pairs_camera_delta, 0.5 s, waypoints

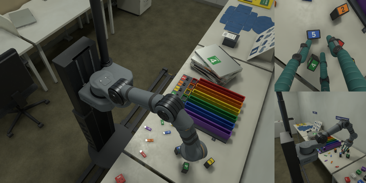R 276 337 1114, 9 29 95, 52 -83 21, 50. Base. Camera 1192, 0 -61 -79

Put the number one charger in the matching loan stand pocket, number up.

position x=+69 y=+1 z=+6 rotation rx=+4.0 ry=+2.3 rz=-12.0 | base forward=+0 left=+0 turn_left=+0.0
